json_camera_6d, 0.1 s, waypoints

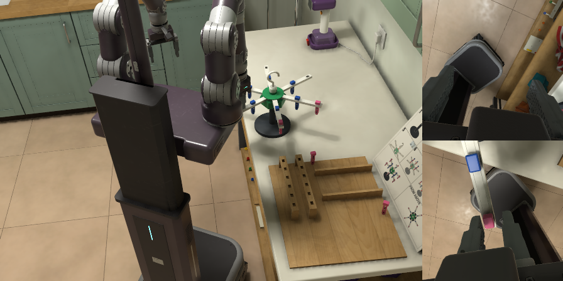R 104 -136 1834, 7 73 68, 55 54 -64, 26. L -190 -345 1995, 7 73 68, 96 -24 16, 94. Base. Camera 1363, -7 -73 -68
{"right": {"position": [0.104, -0.136, 1.834], "rotation": [0.835, -0.417, 0.360, 0.546, 0.541, -0.639], "gripper": 0.026}, "left": {"position": [-0.190, -0.345, 1.995], "rotation": [-0.280, -0.635, 0.720, 0.957, -0.243, 0.158], "gripper": 0.094}, "base": [0.000, 0.000, 0.000]}

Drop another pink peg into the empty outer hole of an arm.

{"right": {"position": [0.183, -0.141, 1.816], "rotation": [0.885, -0.360, 0.295, 0.459, 0.577, -0.675], "gripper": 0.026}, "left": {"position": [-0.189, -0.345, 1.994], "rotation": [-0.274, -0.641, 0.717, 0.959, -0.239, 0.152], "gripper": 0.094}, "base": [0.000, 0.000, 0.000]}
